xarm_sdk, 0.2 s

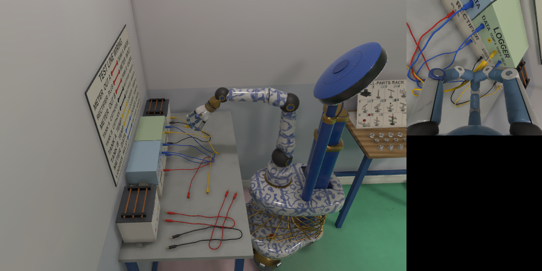R 554 -61 213, 66 -2 -75, 34 -89 32, 0, tips 0 -9 133, 6 3 130, -7 6 133. Base. Camera 474 1165 1134, 1 -78 -63, -100 1 -3
arm.set_servo_cartesian([553.5, -61.0, 212.9, 157.2, -35.2, 34.6])
arm.set_gripper_position(1)
arm.move_thumb(0.0, -8.8, 132.6)
arm.move_index(6.0, 2.8, 130.0)
arm.move_middle(-6.5, 5.9, 133.5)
base.move(0.0, 0.0, 0.0)

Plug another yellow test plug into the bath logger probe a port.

arm.set_servo_cartesian([594.5, -62.8, 172.5, 158.8, -32.8, 32.1])
arm.set_gripper_position(0)
arm.move_thumb(0.0, 1.6, 124.9)
arm.move_index(-3.5, -2.4, 122.3)
arm.move_middle(7.7, -4.4, 120.6)
base.move(0.2, 0.0, 0.0)
